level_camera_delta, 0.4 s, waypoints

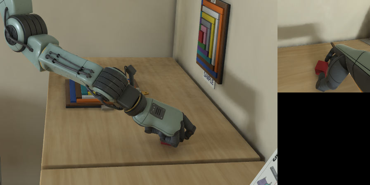R 111 528 1154, 19 82 54, 94 0 -33, 29, tips 22 23 128, 22 90 131, 8 52 90, -13 48 80. Base. Camera 542, 1 33 94, 100 -5 0

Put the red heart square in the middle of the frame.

R500500500500500500492t500505500i501492500m500500500r500500500 B500500500
